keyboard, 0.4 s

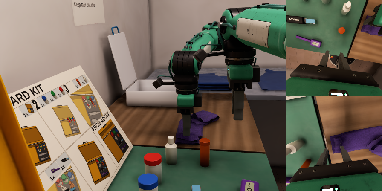R 119 351 828, 2 100 5, 22 -5 97, 42. L 216 241 654, 0 100 0, 22 0 98, 35. Base. Camera 1223, -2 28 96, 100 6 0

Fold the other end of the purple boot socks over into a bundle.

R> d1 f7 w2
